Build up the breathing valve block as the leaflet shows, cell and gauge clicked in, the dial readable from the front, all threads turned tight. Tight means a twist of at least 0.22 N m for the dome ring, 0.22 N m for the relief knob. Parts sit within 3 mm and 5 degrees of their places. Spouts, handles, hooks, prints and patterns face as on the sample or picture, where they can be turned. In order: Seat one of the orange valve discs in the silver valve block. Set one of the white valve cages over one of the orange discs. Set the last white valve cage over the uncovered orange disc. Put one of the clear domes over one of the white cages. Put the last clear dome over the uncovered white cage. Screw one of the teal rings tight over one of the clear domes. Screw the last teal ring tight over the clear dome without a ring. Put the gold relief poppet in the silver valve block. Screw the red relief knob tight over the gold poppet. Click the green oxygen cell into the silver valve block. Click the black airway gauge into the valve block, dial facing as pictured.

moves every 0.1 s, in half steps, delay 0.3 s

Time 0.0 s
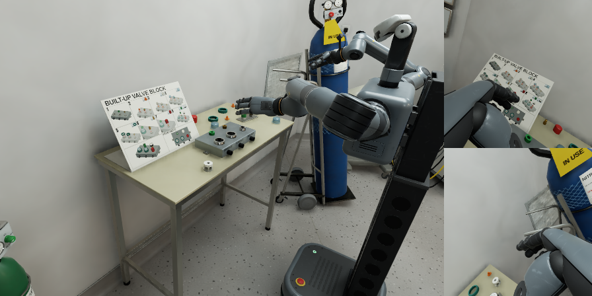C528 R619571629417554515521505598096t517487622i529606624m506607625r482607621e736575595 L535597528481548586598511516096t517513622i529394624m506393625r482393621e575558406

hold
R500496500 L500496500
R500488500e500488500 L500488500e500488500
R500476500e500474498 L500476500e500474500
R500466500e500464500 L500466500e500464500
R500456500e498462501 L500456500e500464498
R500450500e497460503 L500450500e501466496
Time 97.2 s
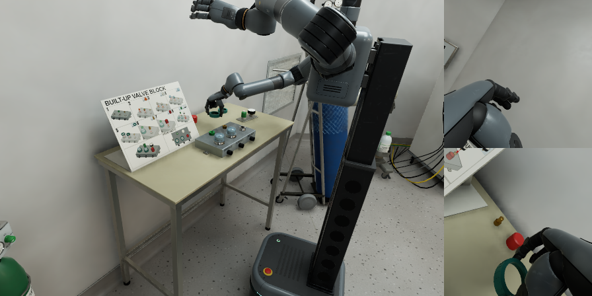C528 R496641615503599514408497538036t516509624i526578625m506545564r487542557e604587628 L490515528456521587588532536096t517513622i529394623m506393625r482393621e554517410

R509476395500482500500e476508480
R509476395500482500500e472506479
R507478395499482498500e470508472
R507482395499482498500e467510467
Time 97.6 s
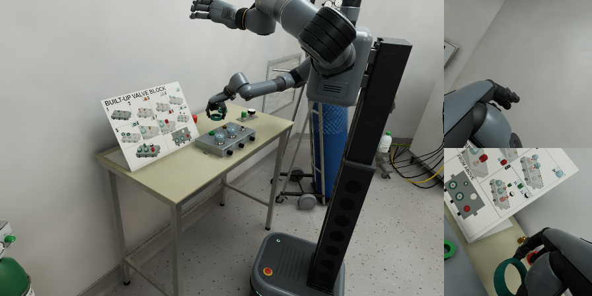C528 R499635592501599515403497525036t516509624i526578625m506545564r487542557e602590624 L490515528456521587588532536096t517513622i529394623m506393625r482393621e554517410

R509484397500482500500e467510465
R510490401500484500500e468510461
R508500417500490500500e474510463
R505510437
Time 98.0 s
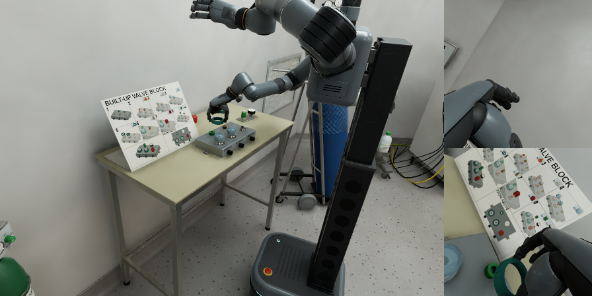C528 R501630569499599515401498512036t516509624i526578625m506545564r487542557e595591618 L490515528456521587587532536096t517513622i529394623m506393625r482393621e554517410

R503518462498498500500
R502518482
R501512494
hold
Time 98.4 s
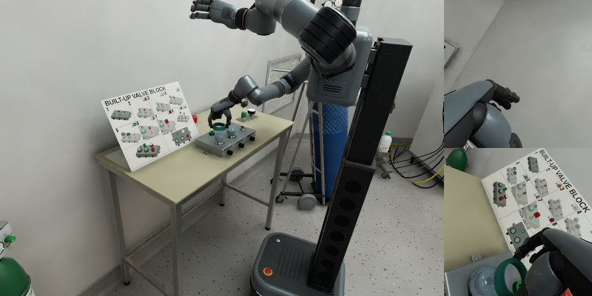C528 R503630549498599515400497504036t516509624i526578625m506545564r487542557e589594609 L490515528456521587587532536096t517513622i529394623m506393625r482393621e554517410

hold
hold
R502506500
R504514501
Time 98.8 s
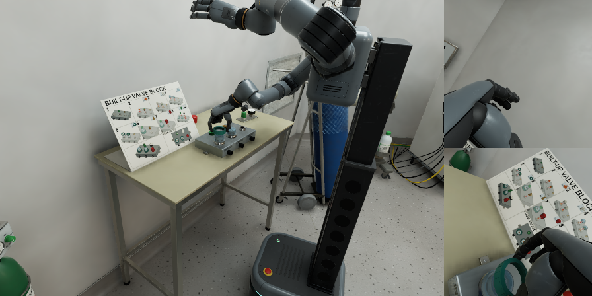C528 R503633548498599514400498503036t516509624i526578625m506545564r487542557e589594608 L490515528456521587588532536096t517513622i529394623m506393625r482393621e554517410

R504520501
R502524500
R500526498t504514499r500501500
R500526500
R500522500
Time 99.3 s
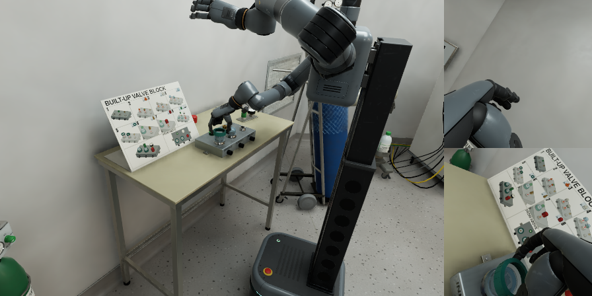C528 R503636548498599514400498503036t516509624i526578625m506545564r487542557e591595608 L490515528456521587588532536096t517513622i529394623m506393625r482393621e554517410

R500520500
R500516500t501513499
R500510500500502500500
R500504500500512502500
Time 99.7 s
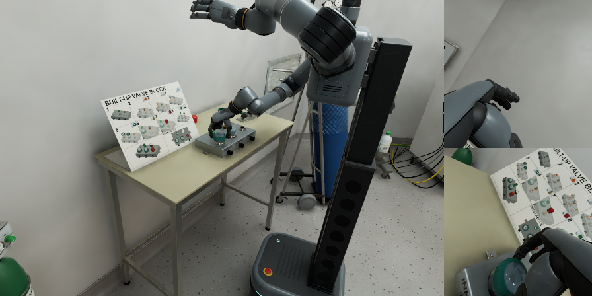C528 R503641548498599514400498503036t518509624i526578625m506545564r486543557e591596607 L490515528456521587588532536096t517513622i529394623m506393625r482393621e554517410

R500502500500526502500
R500502500500534500500e491508471
R502500500500534500500
R500500500500522500500
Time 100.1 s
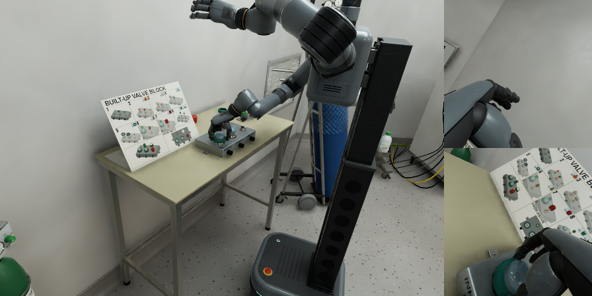C528 R503643548498599514400497507036t517509623i526578625m506545564r486543557e592597606 L490515528456521587587532536096t517513622i529394623m506393625r482393621e554517410

hold
hold
Rt503511500i499490499
Rt501503500i500497500
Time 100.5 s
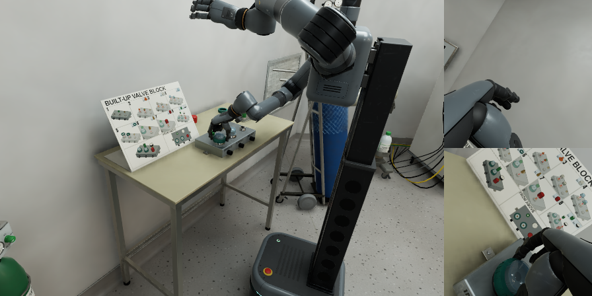C528 R503643548501599514404497529036t516509623i526577625m506545564r486543557e590599600 L489515528456521587588532536096t517513622i529394623m506393625r482393621e554517410

R502498500500500498500t500499500i500501500
R506498499499500496500t500499500i500501500
R515494499496500491500t500498500i500501500
R520492501495500486500t500497500i500501500
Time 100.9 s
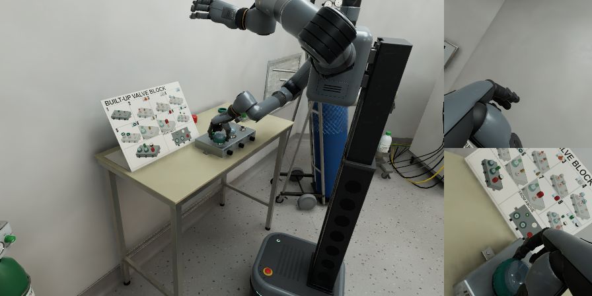C528 R503643548501599514404497529037t516509623i526578625m506545564r486543557e590599600 L490515528456521587588532536096t517513622i529394623m506393625r482393621e554517410

R522490501497500487500t500494500i500503500m500500502r500499501
R524490504497500489500t500490500i500506500m500499505r500499505
R531492518498500491500t500493500i500503500m500500506r500497507
R538494530t501498500i500498500m500500506r500498507
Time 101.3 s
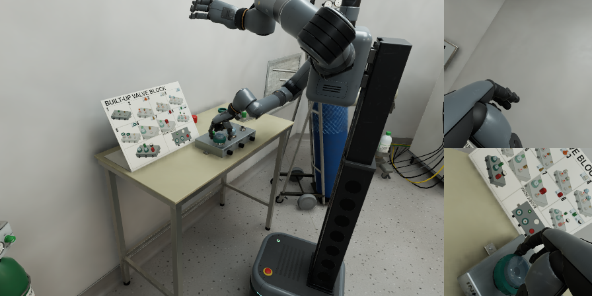C528 R506642548509599512404505529044t516506623i527589625m506545564r486543557e591599600 L489515528456521587588532536096t517513622i529394623m506393625r482393621e554517410

R545498525500500500500i499493501m500500506r500499505
R551500508i499488502r500500503
R551498484i498486502m500500503
R542498461i498485502r500500501
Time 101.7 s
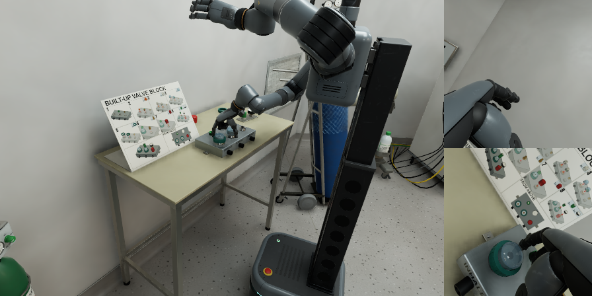C528 R512641553513599511405510529058t516499624i529602623m506544571r487540564e594600603 L489515528456521587588532536096t517513622i529394623m506393625r482393621e554517410

R525498440i499489501m500500501e494506482 L500500490
R504500433
R481502444i500502500
R467502459i500505500
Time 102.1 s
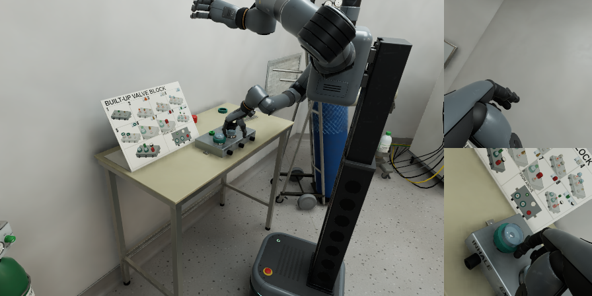C528 R522641551513599510405509531048t517500624i527586625m506544574r487540566e601602604 L490515529456521587588532536096t517513622i529394623m506393625r482393621e554517411

R460500480i501507500 L500500508
R455500497i501509500
R457500516i501510499
R460500536i501510499
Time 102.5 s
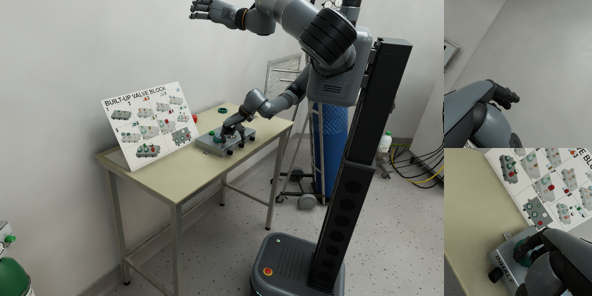C528 R517641538513599511405510529048t517500624i527585626m506544575r487540567e593602595 L489515528456521587587532536096t517513622i529394623m506393625r482393621e555517410

R477500554i501508499
R495500563
R519500558i500498500e525498541
R536500546i500495501e534500539 L505498503
